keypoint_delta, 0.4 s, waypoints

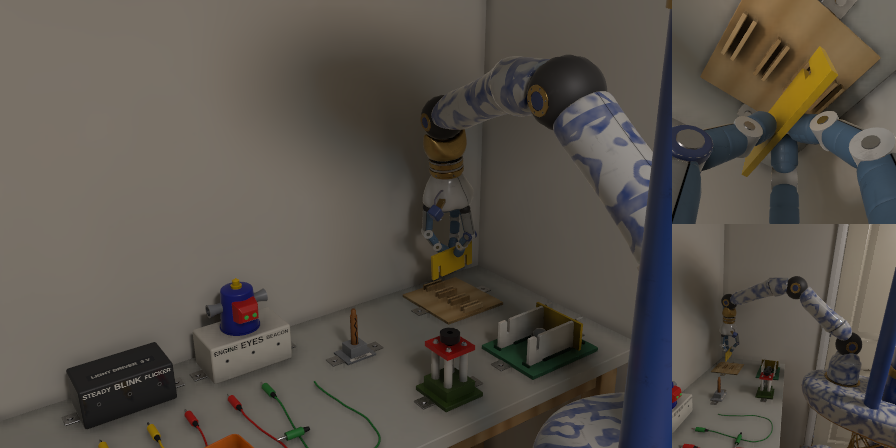R 192 529 1242, 9 99 11, -62 -3 78, 7, tips 0 -14 147, 10 6 146, -7 4 147. Camera 639, -1 36 93, 100 4 0

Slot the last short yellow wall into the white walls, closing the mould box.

R542489421473499547451488532t500522486i475485481m524485479
